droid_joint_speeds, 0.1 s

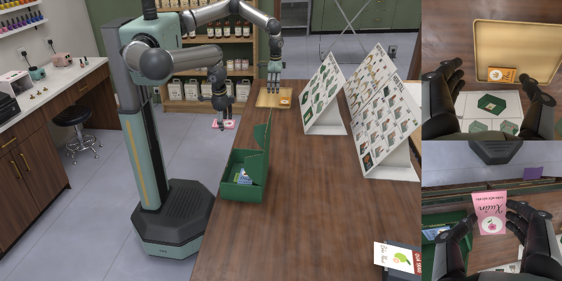R joints 110 58 -113 132 -69 6 73, 401 -211 155, 1 17 -99, -1 99 17, 51, tips 0 -36 145, 23 33 146, 0 33 147, -23 33 146. L joints 105 38 -120 87 -70 13 46, 583 278 117, -1 0 -100, 4 100 0, 104, tips 0 62 145, 23 -60 147, 0 -60 147, -23 -60 147. Torso joints 740. Base. Camera 683 -1392 819, -24 82 -53, 97 23 -8

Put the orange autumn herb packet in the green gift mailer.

[0.01, 0.02, 0.00, 0.01, -0.01, 0.01, 0.00, 0.71, 0.000, 0.000, 0.000, 0.000, 0.000, 0.000, 0.000, 0.000, 0.000, 0.000, 0.000, 0.000, -0.33, -0.22, -0.06, -0.63, 0.20, 0.04, -0.32, 0.17, 0.000, 0.000, 0.000, 0.000, 0.000, 0.000, 0.000, 0.000, 0.000, 0.000, 0.000, 0.000, -0.005, 0.000, 0.000, 0.00]
